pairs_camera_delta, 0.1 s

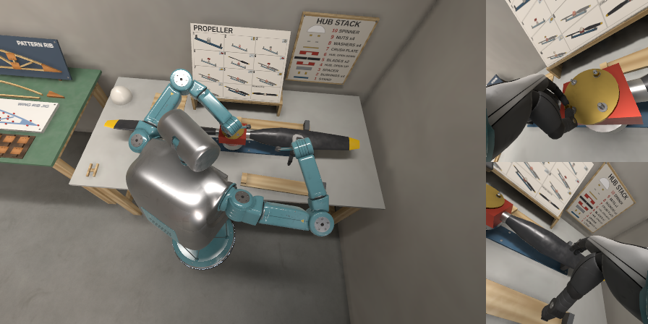R 230 -50 1067, -4 47 88, 31 -83 46, 96, tips 15 -22 118, 21 115 118, 4 117 120. L -90 -158 1236, -5 47 88, 44 80 -40, 3, tips 18 -34 106, 18 -58 108, 7 -45 63. Base. Camera 1199, 4 -47 -88

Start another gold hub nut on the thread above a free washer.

R: position x=+0 y=+0 z=+0 thumb thumb_x=+0 thumb_y=+0 thumb_z=+0 | L: position x=+0 y=+2 z=+0 grip=-2 thumb thumb_x=+1 thumb_y=-6 thumb_z=-3 index index_x=+1 index_y=+7 index_z=-4 middle middle_x=+0 middle_y=+0 middle_z=+0 | base forward=+0 left=+0 turn_left=+0.0
